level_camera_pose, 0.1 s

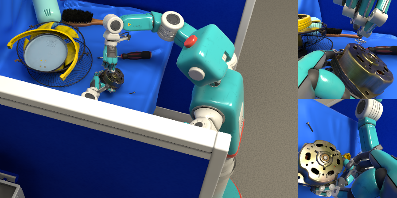R -83 1358 1109, -29 96 1, 22 7 -97, 10, tips 11 17 72, 11 45 73, 4 29 49, -7 26 44, -14 26 39. L -84 1417 1093, 69 54 48, 50 14 -86, 63, tips 10 12 79, 14 -75 79, 3 -75 81, -9 -73 79, -19 -67 69. Camera 1457, 4 81 58, 100 -4 0
R479839527471596501522507403010t500500500i500500500m500500500r500500500l500500500 L479854523569554548550514414063t500500500i500500500m500500500r500500500l500500500

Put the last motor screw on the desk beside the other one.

R477841526473596494508496400010t500499500i501501500m500500499l500500499 L479854523569554548550513414062t498496501i498505502m500506501r502504501
